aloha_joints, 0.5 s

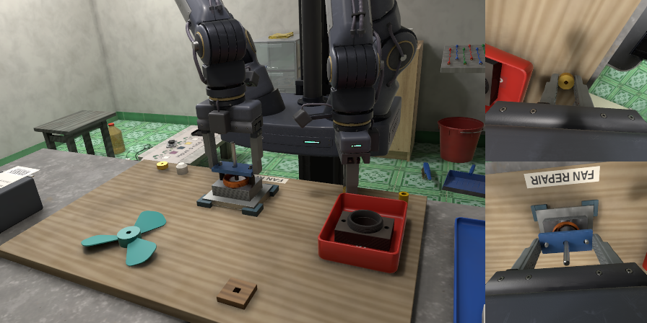R joints -20 47 12 93 -32 56 50, 459 -2 91, 0 1 -100, 0 100 1, 83. L joints -43 44 -52 120 26 31 87, 385 199 34, 0 0 -100, -94 -34 0, 25. Torso joints 541. Base. Camera 1042 335 386, -80 -44 -40, -44 89 -9
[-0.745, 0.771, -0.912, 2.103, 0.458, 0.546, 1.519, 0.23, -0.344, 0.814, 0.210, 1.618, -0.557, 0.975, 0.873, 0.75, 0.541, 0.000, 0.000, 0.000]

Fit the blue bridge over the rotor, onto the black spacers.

[-0.745, 0.772, -0.911, 2.103, 0.459, 0.545, 1.519, 0.12, -0.343, 0.829, 0.202, 1.622, -0.563, 0.955, 0.878, 0.87, 0.541, 0.000, 0.000, 0.000]
